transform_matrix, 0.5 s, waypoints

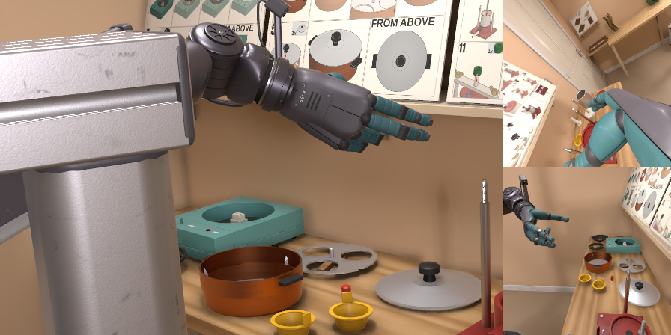R 279 -610 371, 34 -89 -31, -92 -25 -30, 93, tips 15 -10 122, 24 103 119, 6 105 123, -9 32 79, -18 32 71. Base. Camera -538 -122 520, 92 -34 -22, -36 -93 -8
matrix: -0.189 -0.923 0.336 0.279 -0.385 -0.245 -0.890 -0.610 0.903 -0.298 -0.309 0.371; gripper: 0.093; thumb: 0.015 -0.010 0.122; index: 0.024 0.103 0.119; middle: 0.006 0.105 0.123; ring: -0.009 0.032 0.079; little: -0.018 0.032 0.071
base: 0.000 0.000 0.000

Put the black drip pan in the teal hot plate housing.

matrix: -0.190 -0.923 0.335 0.278 -0.385 -0.244 -0.890 -0.610 0.903 -0.298 -0.309 0.371; middle: 0.005 0.105 0.123; ring: -0.009 0.031 0.079; little: -0.018 0.032 0.072
base: 0.114 0.026 0.000
